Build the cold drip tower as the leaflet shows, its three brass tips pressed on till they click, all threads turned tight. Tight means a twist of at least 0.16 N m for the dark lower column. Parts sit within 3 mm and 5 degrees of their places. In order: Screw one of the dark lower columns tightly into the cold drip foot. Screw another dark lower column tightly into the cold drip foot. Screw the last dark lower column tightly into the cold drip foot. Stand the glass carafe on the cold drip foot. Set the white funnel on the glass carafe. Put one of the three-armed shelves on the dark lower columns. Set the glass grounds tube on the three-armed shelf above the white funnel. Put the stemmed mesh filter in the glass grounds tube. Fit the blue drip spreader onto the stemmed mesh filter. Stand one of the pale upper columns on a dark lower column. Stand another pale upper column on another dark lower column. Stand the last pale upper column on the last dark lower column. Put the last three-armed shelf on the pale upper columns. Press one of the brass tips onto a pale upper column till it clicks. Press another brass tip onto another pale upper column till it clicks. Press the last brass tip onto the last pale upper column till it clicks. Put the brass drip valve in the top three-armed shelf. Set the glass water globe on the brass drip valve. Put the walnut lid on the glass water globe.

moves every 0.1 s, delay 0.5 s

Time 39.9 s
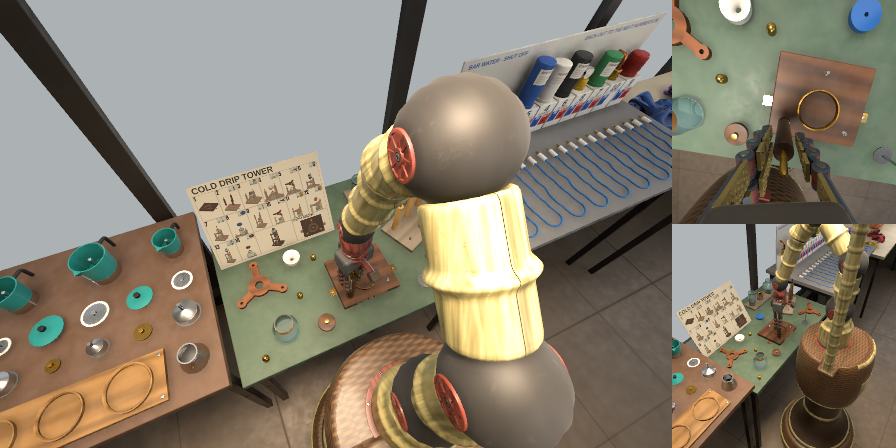C555 R509709350500600500575500566032e523547305 E477555

R501499499500441500500
R501498500500441500500
R501499499500441500500
R501499500500441500500
R501499499500441500500
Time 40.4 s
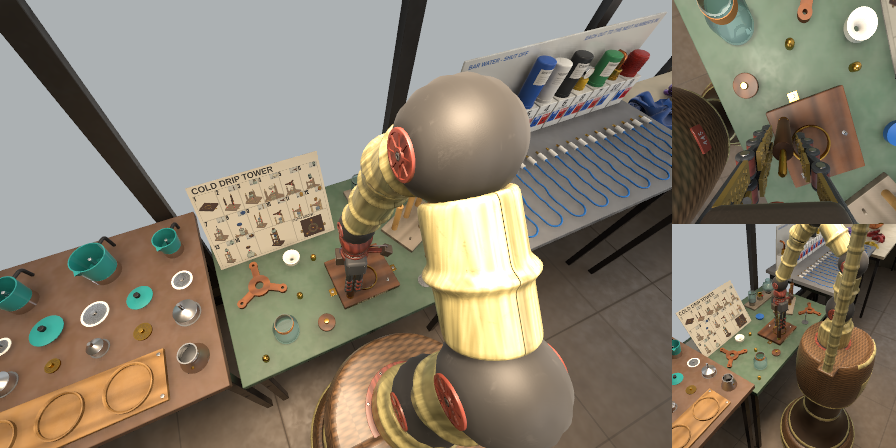C555 R509709350500600500481500598032e523547305 E477555

R501498499500444500500
R501498499500464501500
R501498499500485501500
R501499500
hold
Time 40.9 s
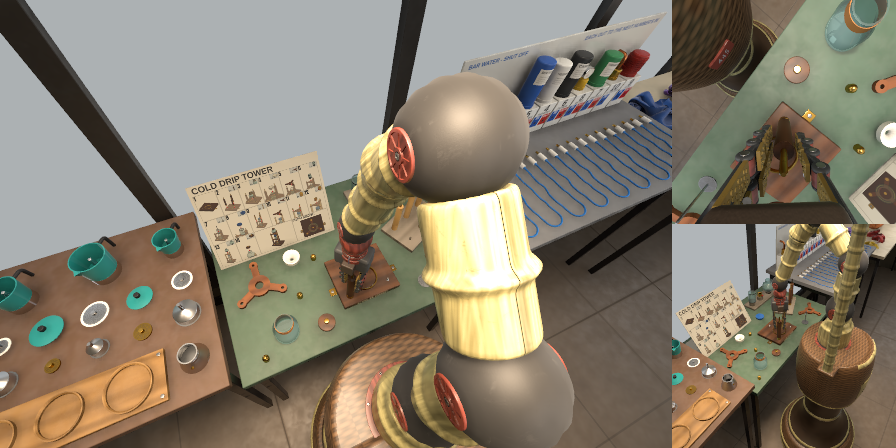C555 R509710350500600500406500534032e523547305 E477555

hold
R501498499500501500484
hold
R501499499500502500500
R501499499500508500500
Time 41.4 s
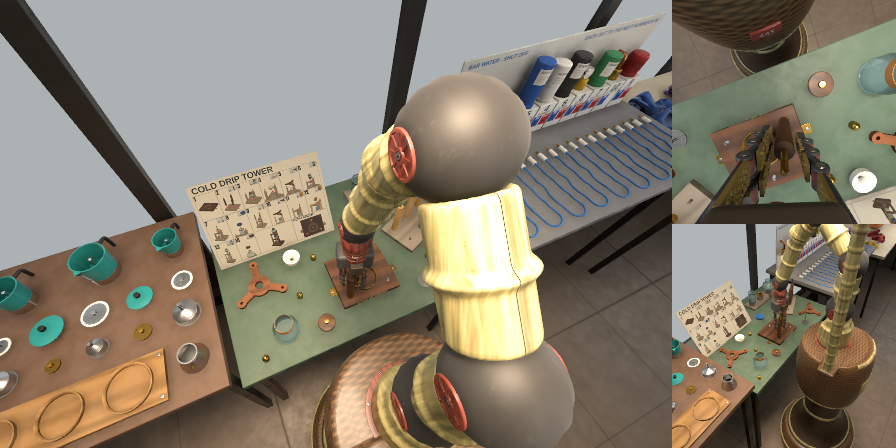C555 R509709350500600500400500491032e523547305 E477555

R501499500500526500500
R501499500500546500500
R501499500500557499500
R501499500500559499500
R501499500500559500490
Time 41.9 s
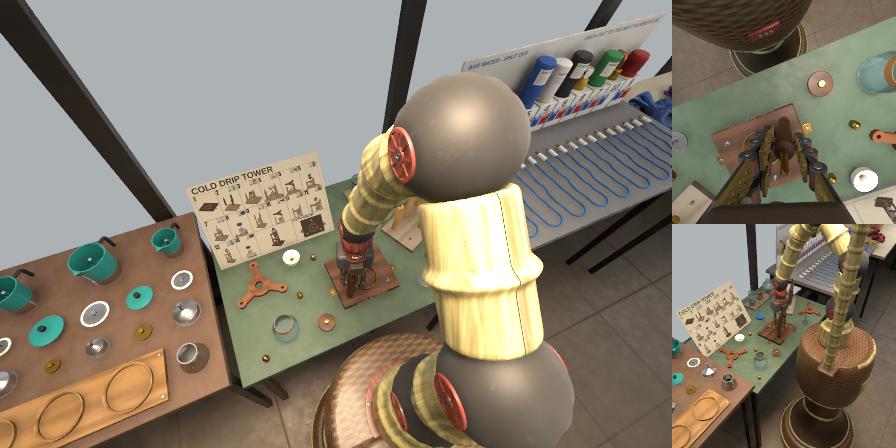C555 R509709350500600500400500494025e523547305 E477555

R501499500500559500500
R501499500500559500500
R501498500500560500500
R501498500500560500500
R501498500500559499500
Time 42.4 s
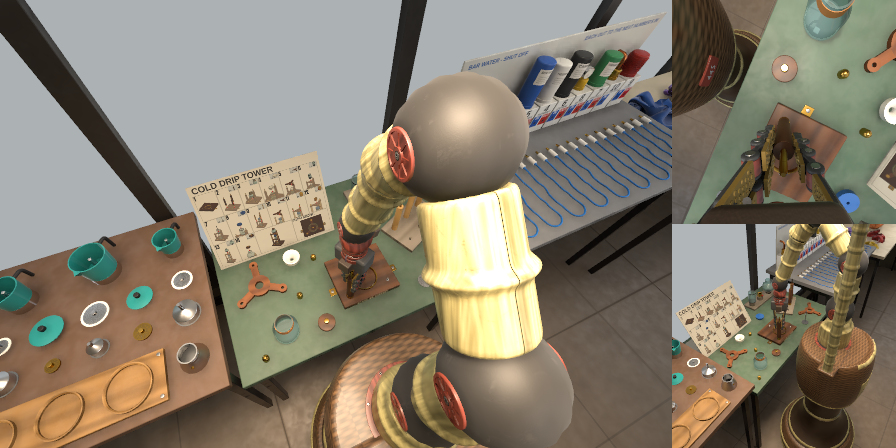C555 R509710350500600500429500570023e523547305 E477555

R500498500500559499500
R500499500500559500500
R501499500501560500500
R501499500501560500500
R501499501501559500500
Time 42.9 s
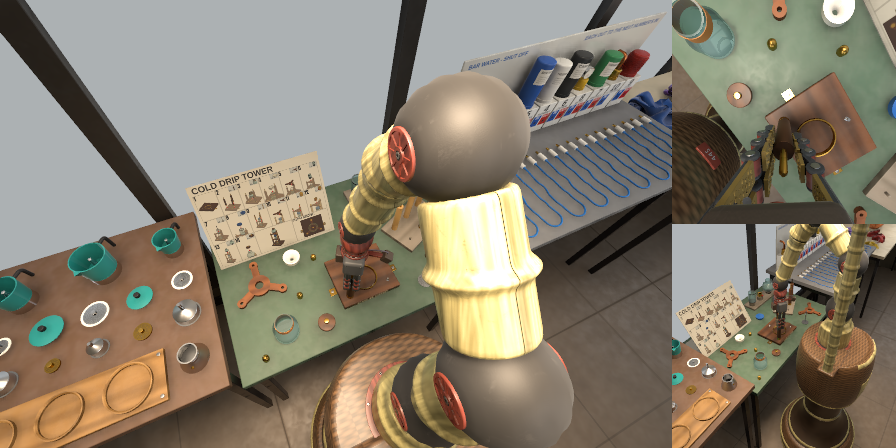C555 R509710350500600500524500597023e523547305 E477555

R501499501501559500500
R501499501501559500500
R501499501500560499500
R501499501500560499500
R501499501500559499500
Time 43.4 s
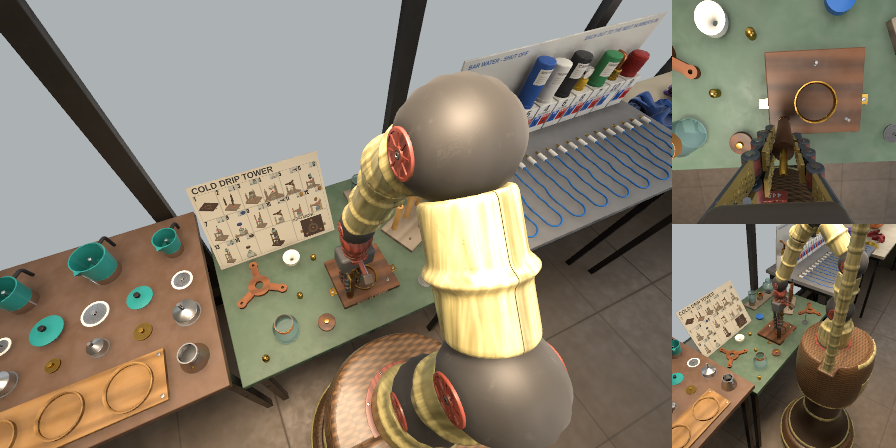C555 R509710350500600500596500529023e523547306 E477555

R501499501501559499500
R501499501501559499500
R501499501500559500500
R502499501500559500500
R502499501500559500500
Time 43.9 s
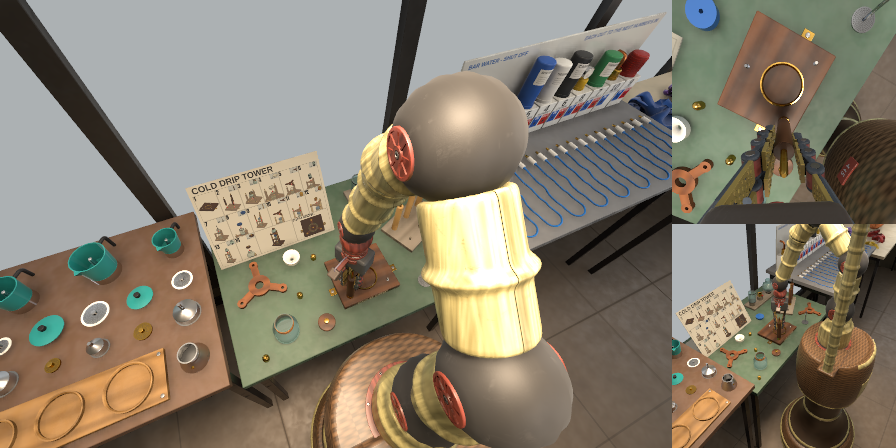C555 R509710350500600500573500432023e523547306 E477555

R502499500500559499500
R501499500500560499500
R501499500500556500500
R502498500501536500500
R502498500501515500500
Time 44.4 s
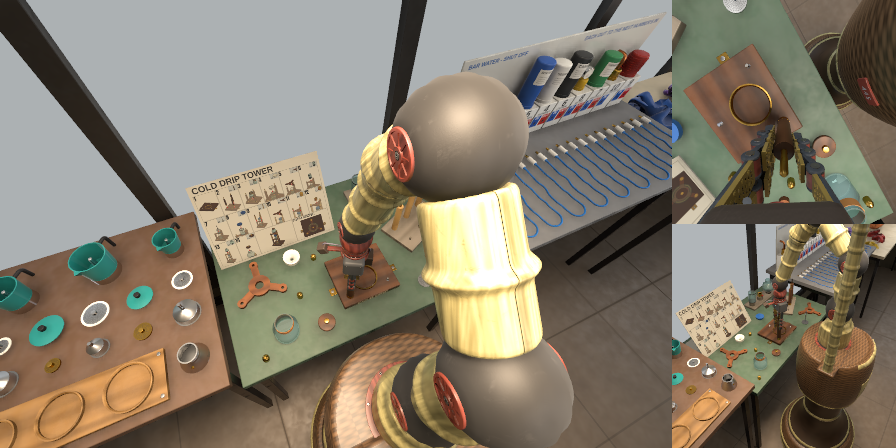C555 R509710350500600500479500402023e523547306 E477555

hold
hold
R501498500500499500510
R501498500500498500509
R501498500500497500500
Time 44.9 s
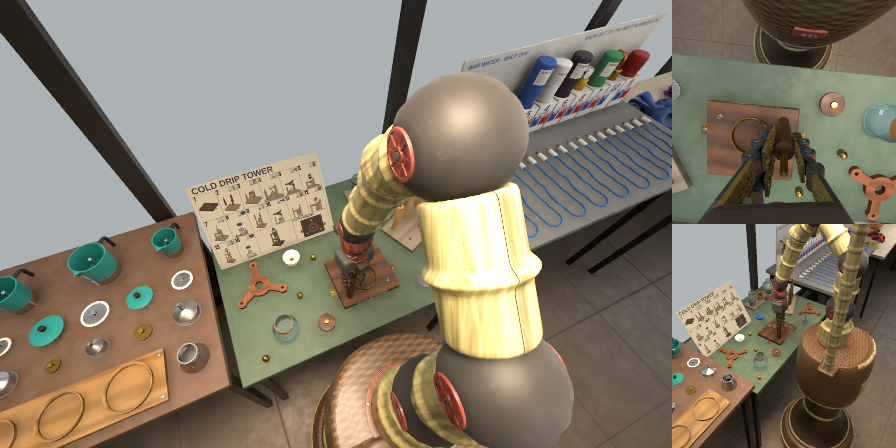C555 R509710350500600500414500450023e523547305 E477555

R502498500500492500500
R502499499500475500500
R501499499500458500500
R500499499500448500500
R501499499500446500500
R501499499500445500500
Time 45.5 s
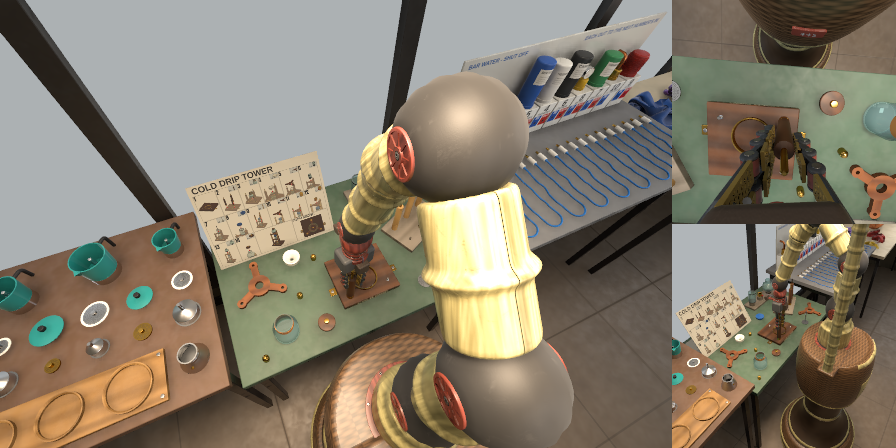C555 R509710350500600500414500449028e523547305 E477555

R501499499500445501500
R501498499500445501500
R501498499500446500500
R501499500500446500500
R501499500500446500500
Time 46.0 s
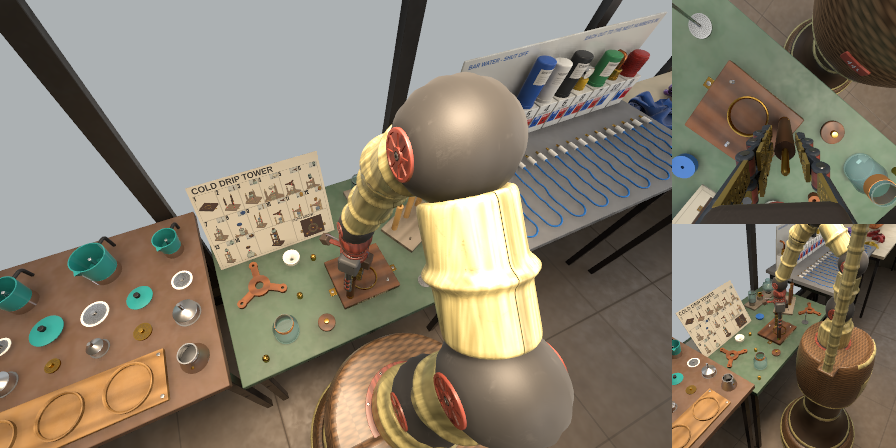C555 R509710350500600500465500406032e523547305 E477555

R501499500500445500500
R501498499500445500500
R501499499500446500500
R501499499500449500500
R501499499500467500500
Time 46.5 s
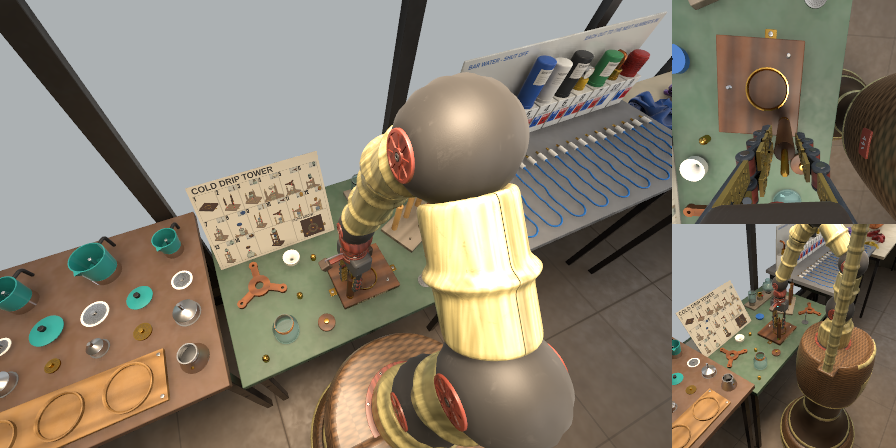C555 R509710350500600500557500418032e523547305 E477555

R501498499500486500500
hold
R501499500
hold
R501499500500500500479
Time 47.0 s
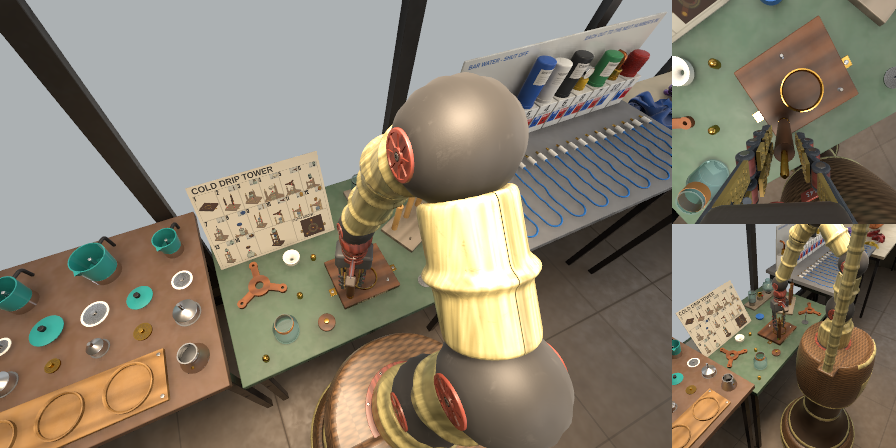C555 R509710350500600501600500497032e523547305 E477555

hold
R501498499500502501500
R501498499500504501500
R501499499500515500500
R501499499500531500500
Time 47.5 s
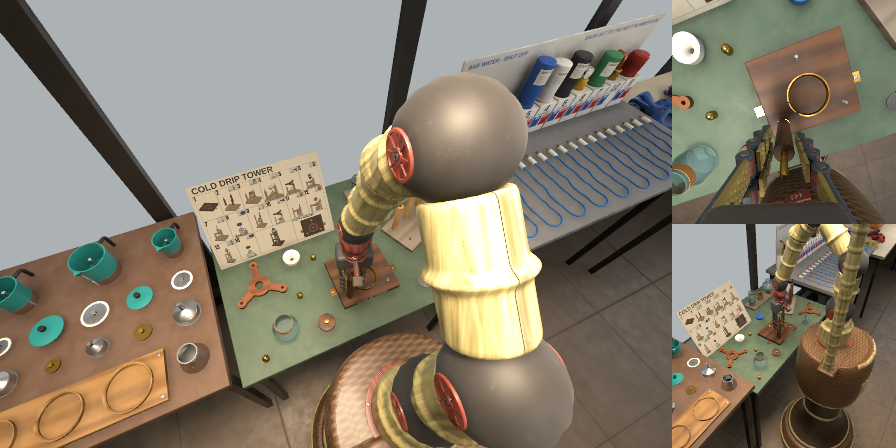C555 R509710350500600501600500510032e523547305 E477555

R501499499500544500500
R501499499500549500500
R501499499500549500500
R501499500500549500500
R500499500500549500500
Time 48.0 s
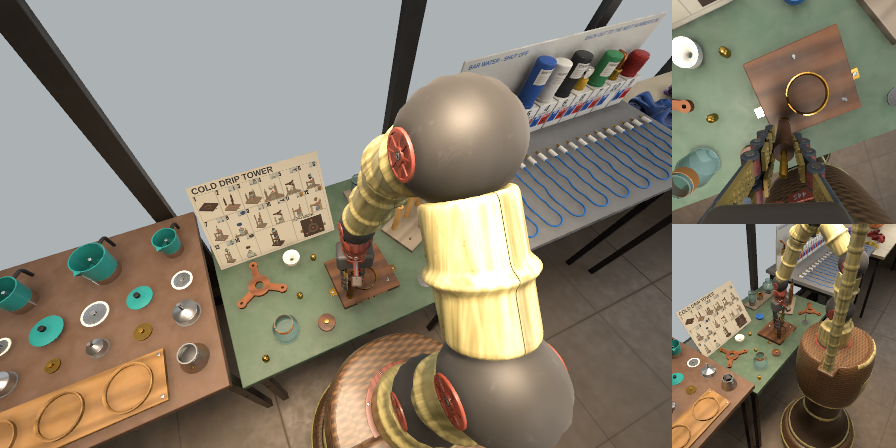C555 R509710350500600500600500501024e523547305 E477555

R500499500500549500500
R500499500500549500500
R500499500500549500500
R500499500500545500500
R500499500500537500500
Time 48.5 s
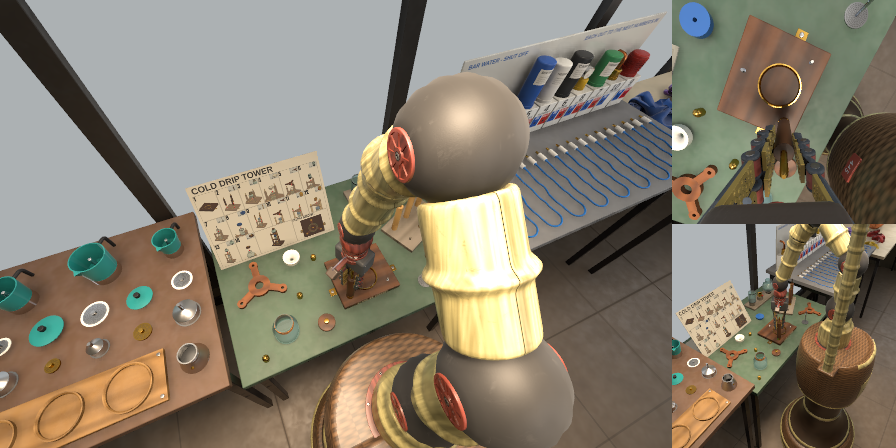C555 R509710350500600500570500428023e523547305 E477555

R500499501500532500500
R500499501500530500500
R501499501500523500500
R501499501500512500500
hold
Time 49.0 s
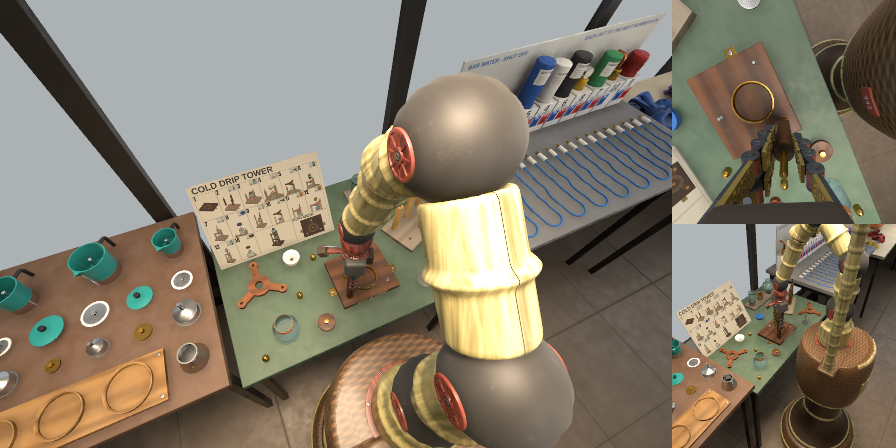C555 R509710350500600500493500400023e523547305 E477555

hold
R501499500501509500500
R501499500501516500500
R501499500500514500500
hold
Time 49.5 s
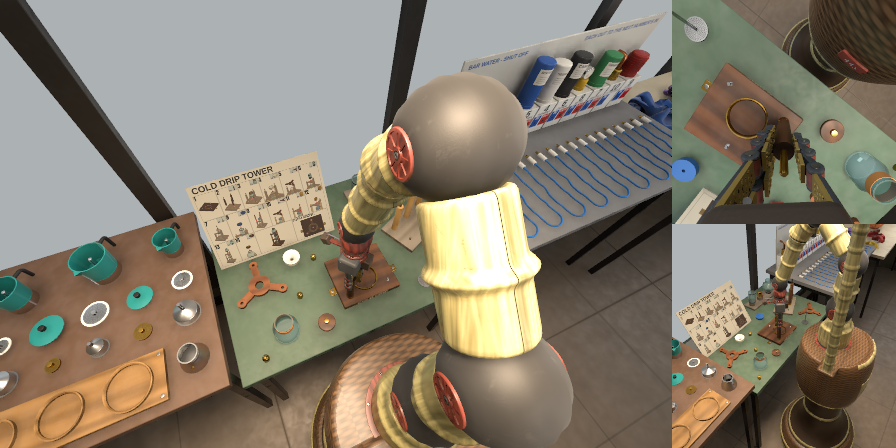C555 R509710350500600500453500412023e523547306 E477555

hold
R501499500501501500513
hold
hold
hold
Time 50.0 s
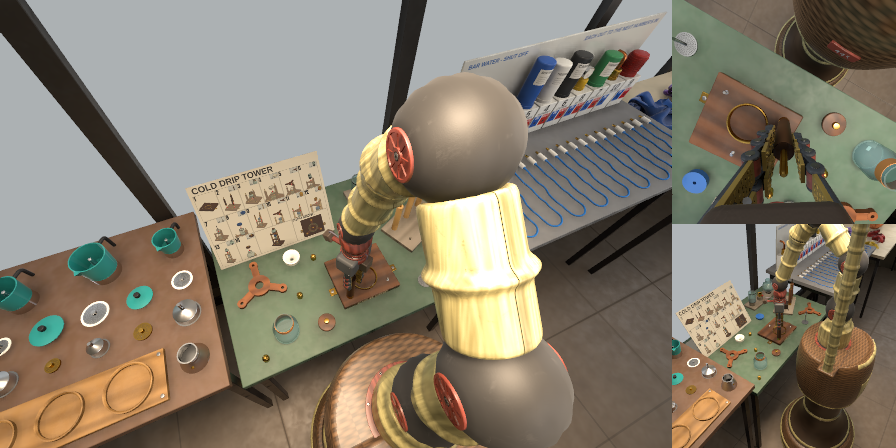C555 R509710350500600500440500420023e523547306 E477555

hold
hold
hold
hold
hold
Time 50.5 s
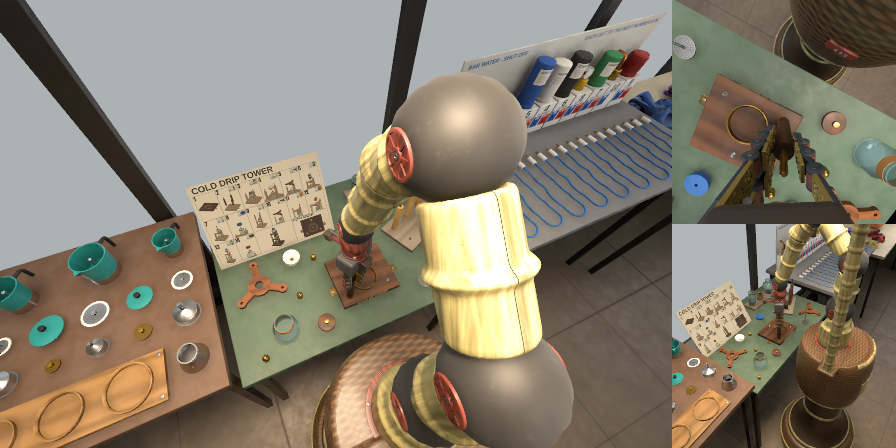C555 R509710350500600500439500421023e523547306 E477555

hold
R501486500500500500506
R501471500
R501455500
R503449500500498501500
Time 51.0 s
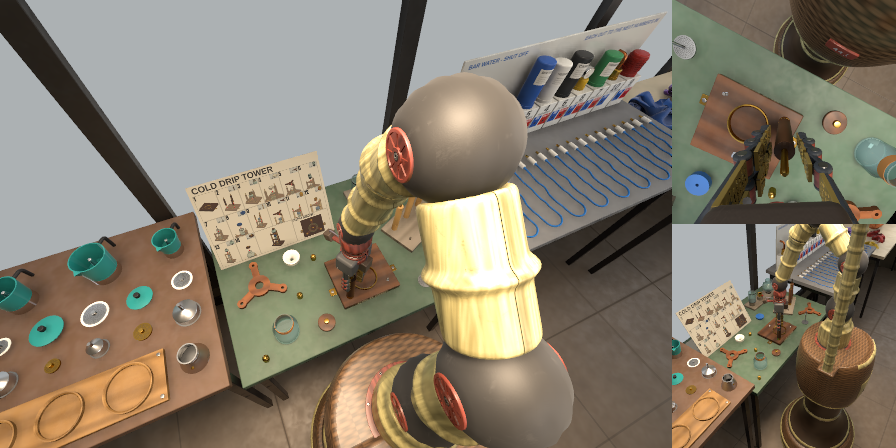C555 R509710350500600500439501421036e523547305 E477555

R511452509499489500500
R521462521499478500500
R531476532499466500500
R538486538499459500500
R542492540500455500500
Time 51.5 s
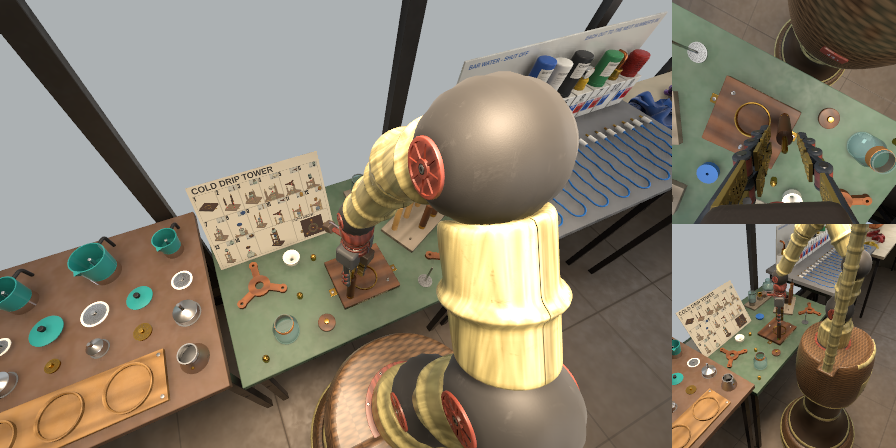C555 R509698350500600501439501421039e526542296 E477555

R543494541501454500500
R543496540501454499500
R543497540501454499500
R543498540501454499500
R543498540501454499500
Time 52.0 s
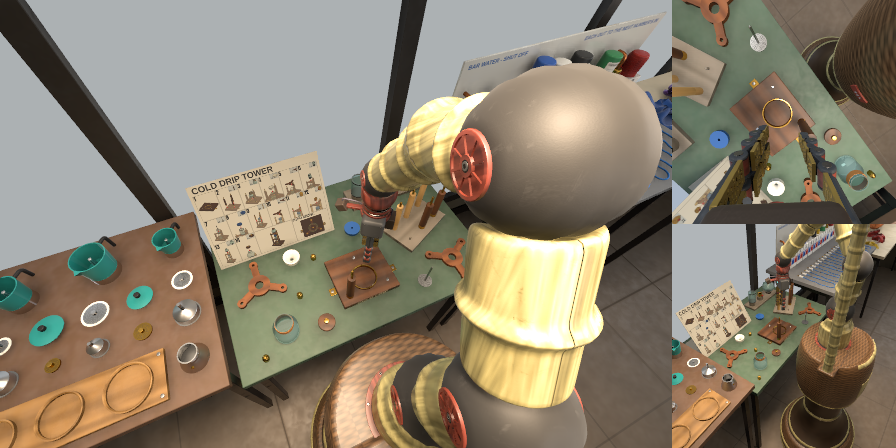C555 R522683363499600500484500401042e532538291 E477555

R542499540501454499500
R542500540501454499500
R542501540501454499500
R541501540501454499500
R541503539501455500500
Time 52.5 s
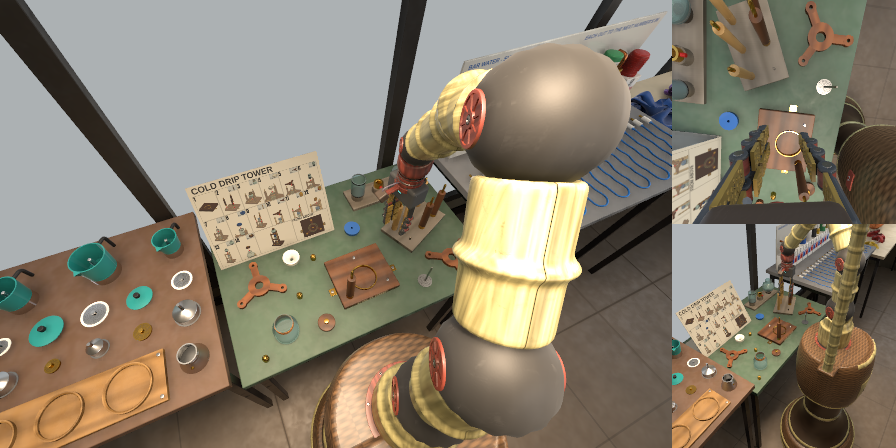C555 R543682383499600500560501420042e538542304 E477555

R540504538501456500500
R534506533501462499500
R526507525501470499500
R514504513501483499500
R504501503501493499500
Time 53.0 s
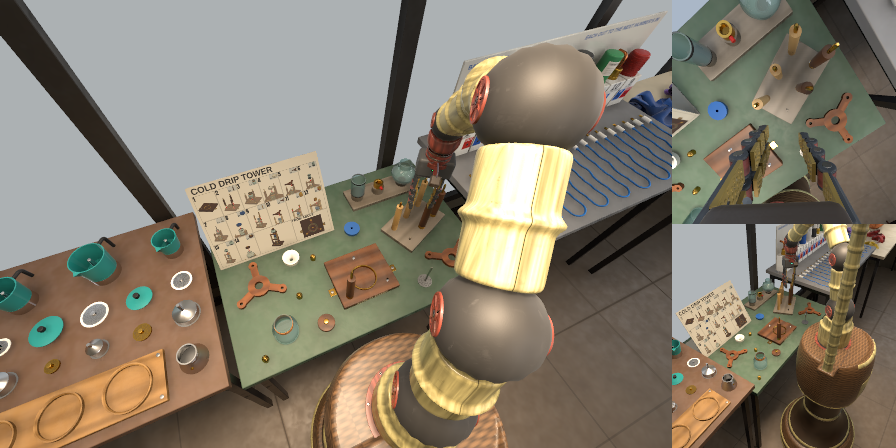C555 R565683403499600500599501488042e546549320 E477555

R499498499
hold
hold
R500499499
hold
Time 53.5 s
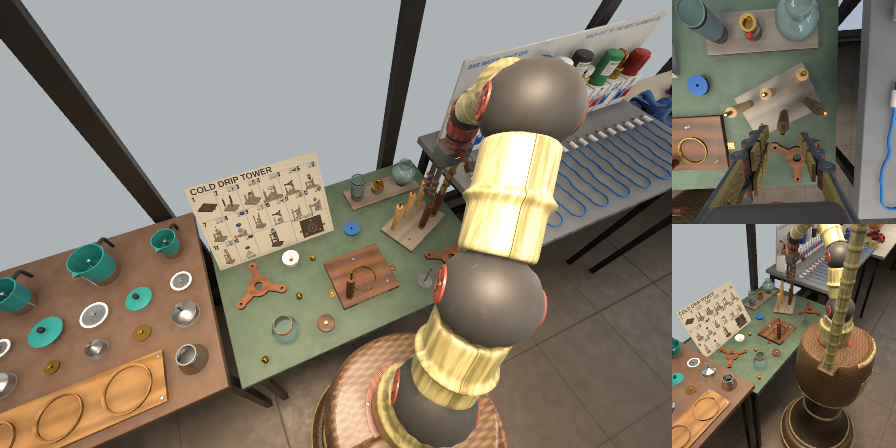C555 R578686416499600499593501538042e554558332 E477555

R499498498
hold
hold
R499498498
hold
